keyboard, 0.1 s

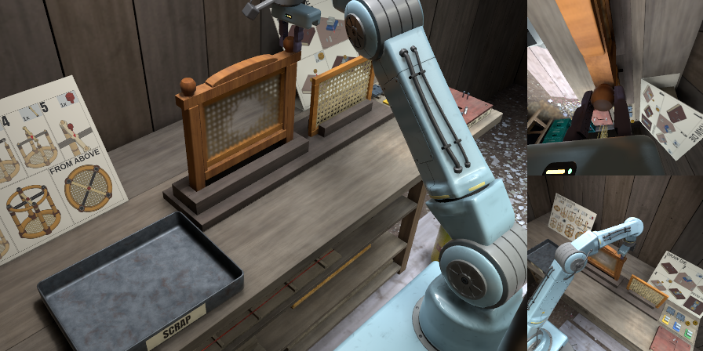R 50 469 1056, -1 100 -1, -72 0 69, 29. Base. Camera 779, 0 63 78, 100 0 0

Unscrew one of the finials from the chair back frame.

> a1 s3 q12 x29
